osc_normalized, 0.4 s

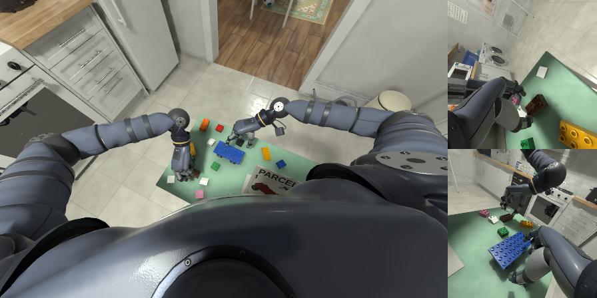R 353 -130 65, -27 26 -93, 24 95 19, 52, tips 15 1 124, 15 92 125, 6 44 74, -10 40 66, -21 39 60. L 292 89 53, -22 -30 -93, 80 -60 0, 46, tips 15 -16 124, 24 -77 125, 6 -77 125, -10 -40 66, -21 -39 59. Base. Head -13 67. Camera 107 -13 654, 38 -8 -92, -22 -98 0

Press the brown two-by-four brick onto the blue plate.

[-0.003, 0.001, -0.018, -0.004, -0.009, 0.011, -0.08, 0.000, 0.000, 0.000, 0.000, 0.000, 0.000, 0.000, 0.000, 0.000, 0.000, 0.000, 0.000, 0.000, 0.000, 0.000, 0.000, 0.000, 0.000, 0.000, 0.000, 0.000, 0.05, 0.000, 0.000, 0.000, 0.000, 0.000, 0.000, 0.000, 0.000, 0.000, 0.000, 0.000, 0.000, 0.000, 0.000, 0.000, 0.000, 0.000, 0.000, 0.000, 0.000]
